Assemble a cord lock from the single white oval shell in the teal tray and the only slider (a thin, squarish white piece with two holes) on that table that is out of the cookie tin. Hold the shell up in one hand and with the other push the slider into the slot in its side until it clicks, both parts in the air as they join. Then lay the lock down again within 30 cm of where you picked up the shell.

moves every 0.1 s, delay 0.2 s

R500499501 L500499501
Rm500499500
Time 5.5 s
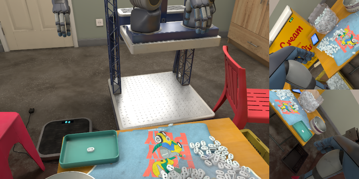C532 R436557448500600500522500403081t513490603i518589604m503590605r489590602e482454491 L546549430500600500478500598081t513510603i518411604m503411605r489410602e567449512

Ri498500500m500484499r500491501
Ri496500500m500463488r500464495
Ri496500500m501453468r502446473
Ri497500500m502464463r502456456
Rm502483472r502479460
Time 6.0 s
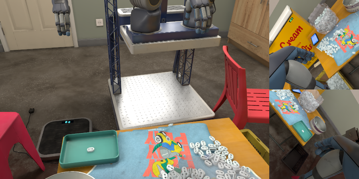C532 R436557448500600500522500403074t513490603i515589604m503563600r489567602e482454491 L546549430500600500478500598081t513510603i518411604m503411605r489410602e567449512

hold
Rm500498494
Rm500500496r500500497
Lm500501500
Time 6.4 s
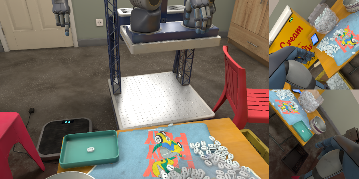C532 R436557448500600500522500403061t513489603i513589604m505536565r491534557e482454491 L546549430500600500478500598081t513510603i518411604m503411605r489410602e567449512

Li498500500m500516499r500509501
Li497500500m500537488r500536496
Li496500500m501547468r502554473
Li497500500m502536463r502545457
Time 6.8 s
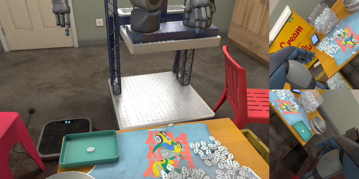C532 R436557448500600500522500403061t513489603i513589604m505537563r491534556e482454491 L546549430500600500478500598078t513510603i516411604m503428603r489422603e567449512

Lm501517472r502522461
Li499500500
Lm500502494
Lm500500496r500499496
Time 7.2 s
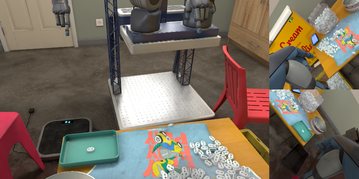C532 R436557448500600500522500403061t513489603i513589604m505537563r491534556e482454491 L546549430500600500478500597061t513511603i513411604m505463566r491467560e567449512

hold
hold
Le504500498
hold
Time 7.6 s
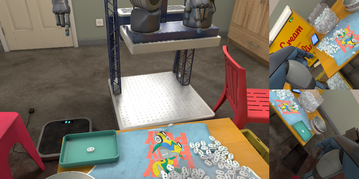C532 R436557448500600500522500403061t513489603i513589604m505537563r491534556e482454491 L546549430500600500478500598061t513511603i513411604m505463563r491466556e567449512

Le505500498
hold
Le505500498
hold
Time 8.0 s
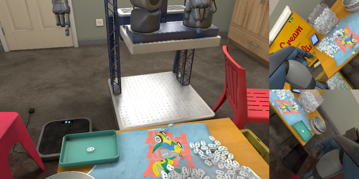C532 R436557448500600500522500403061t513489603i513589604m505537563r491534556e482454491 L546549430500600500478500598061t513511603i513411604m505463563r491466556e568449511

hold
Le505500497
hold
Le506500497
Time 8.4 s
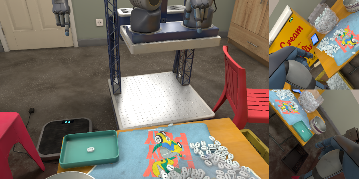C532 R436557448500600500522500403061t513489603i513589604m505537563r491534556e482454491 L545549430500600500478500598061t513511603i513411604m505463563r491466556e570449510

hold
Le506500497
hold
Le508501496
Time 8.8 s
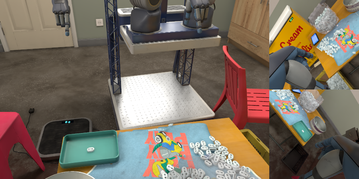C532 R436557448500600500522500403061t513489603i513589604m505537563r491534556e482454491 L545549430500600500478500598061t513511603i513411604m505463563r491466556e572449509

hold
Le509501495
Le511501494
Le512502493
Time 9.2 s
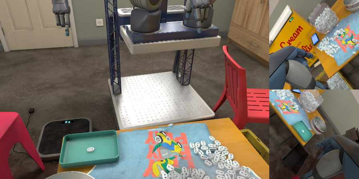C532 R436557448500600500522500403061t513489603i513589604m505537563r491534556e482454491 L546549430500600500478500598061t513511603i513411604m505463563r491466556e574449508

Le513502492
Le516503491
Le519504489
Le522506486
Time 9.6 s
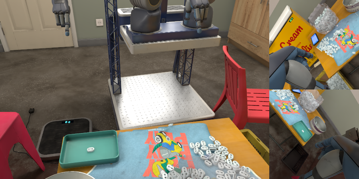C532 R436557448500600500522500403061t513489603i513589604m505537563r491534556e482454491 L546549430500600500478500597061t513511603i513411604m505463563r491466556e582450504

Le526508483
Le528511480
Le530514478
Rt500501500i500499500 Lt500499500i500501500e530517477
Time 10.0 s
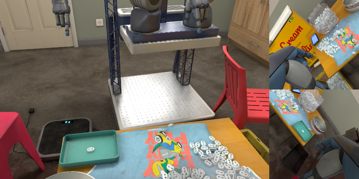C532 R436557448500600500522500403061t513489603i513589604m505537563r491534556e482454491 L546549430500600500478500598061t513511603i513411604m505463563r491466556e589452499

R502501497500501500500t500508501i499491500 L499501499500499500500t500492501i499509500e520515479
R503503491500503500500t500512496i500487494 L498504497499498499500t500488496i500511497e504509484
R506507483500506500500t500515490i500485488 L496509494499497499500t500485490i500515488
R508511476500510500500t500513487i500489488 L494513491499495499500t500487487i500512487
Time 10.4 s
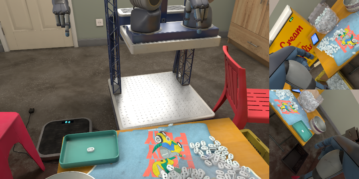C532 R436558446500600500520500402049t513497604i513579604m505537563r491534556e482454490 L545550429501600500476500597049t513503604i512420604m505463563r491466556e601459489

R511514469500512500500t500511490i500490493 L492516488498493498500t500489490i500510491
R513517463499514500500t501511494i501490497 L490519485497492497500t501489495i501510497
R513518461499516500500t501510498i501492499 L490521485497492498500t501490498i502511500
R513519461500516500500t500507498i501494498m500500499r500500499 L490522485497491498500t501494499i501505500
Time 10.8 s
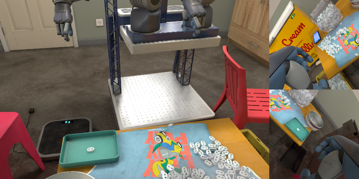C532 R441564432500600500503500400026t513512591i513565592m505537563r491534556e482455484 L542558424504600497467504594026t513488591i513435592m505463563r491466556e594464477

R513519461500516501500t500502500i500498500m500499500r501500500 L490523485497491497500t500498499i501505499e481524466
R513520461500517501500m500499500 L490524485497491497500e481526467
R514521462500518500500t500500501m500500501 L491524485497490498500i500502500e479526471
R513522463499519500500t500503499i501494498m500500499r500500499 L491525485496490498500t500497500e478527474
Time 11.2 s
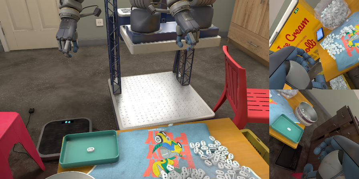C532 R447573415500600501478500402017t514518590i514560591m505536562r492534555e483460473 L538568417508600494455509589017t514482590i515442591m505463562r491466556e586474462

R512522464499519500500t501510497i502489496m500500497r499500498 L491526485496490498500e477528475
R512522465499519500500t501500500i500501500m500501500r499500500 L491526486496489498500t500499500i500501500e476528478
R511522466500520501500t500498501i499505502m500500501 L491525487496489498500t500498499i500504498m501500499r500500499e477529480
R510522468500520501500 L492526488496490498500t501499500i500501500m501500500e478530483
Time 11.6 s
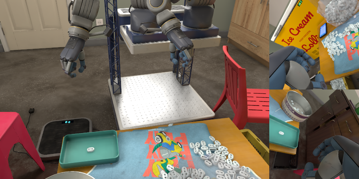C532 R453583399501600500452501412008t514524589i515553589m505536561r492534554e494468454 L534580410512599491442515580014t514480590i514443592m505463562r491466556e576486452

R510521470499519500500 L493526489495490498500t500497499i500503499m500500499e478529485
R509522473499519500500t500499500 L493526490495490498500t501499501i500498501m500500501e478530487
R509522475499519501500 L493525491495490498500e479530488
R508523476500519501500 L494526491495490498500t500500501
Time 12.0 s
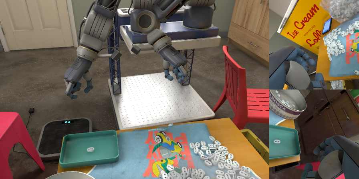C532 R457593386500600500429501430016t514520591i514560592m505536562r491534555e510482439 L531591404517598486431522569011t514478590i515445591m505463562r491466555e567499445

R507522478500519500500 L495526492495490499500
R507523480500519500500 L495526493495490499500
R507522482500519500500 L495525493495490499500e485533494
R506522485500519501500 L496526494495491499500e490539493
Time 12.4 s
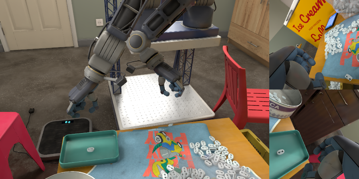C532 R460602377500600500413501450016t514519590i514560592m505536562r491534555e520494432 L529602401521596483423527557012t514478591i515443592m505463563r491466555e560509442

R504520488499517501500 L497524496495491499500e495538494
R504518490499514500500 L497520497496492499500e497537495
R503513493500511500500 L498515497497494499500e498529497
R501509496500508500500 L499511498497496500500e499519499
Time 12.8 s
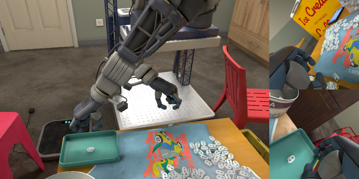C532 R463613370500600500403500477016t514519590i514560592m505536562r491534555e529515426 L527613398526594480416533542012t514478591i515443592m505463563r491466555e555528438

R500504498500505500500 L499506500498498500500e500510500
R500501500 Le500505500
hold
hold
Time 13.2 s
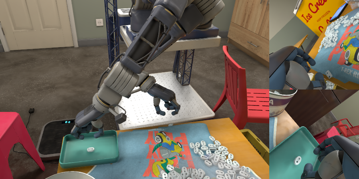C532 R463616369500600500401500485016t514519590i514560592m505536562r491534555e530520425 L527617397528594478414534538012t514478591i515443592m505463563r491466555e554534438

hold
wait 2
R499498501 L500498501
hold
hold
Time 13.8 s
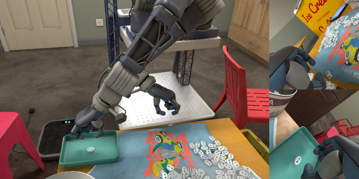C532 R463616369500600500401500485016t514519590i514560592m505536562r491534555e530520425 L527617397528594478414534538012t514478591i515443592m505463563r491466555e554534438

R500500501 L500500500t500499500i500501500
R500508499 L501506499500500498500t500498499i500502499m500500499e499510500
R501516497 L502513498499501496500t501494498i501505498m500500498r500500499e498518500
R501520497500501500500 L503517497499501495500t500498499i500502499m500500499r501500500
R500519497 L503516497499501496500t500495498i500505498m500500498r500500499
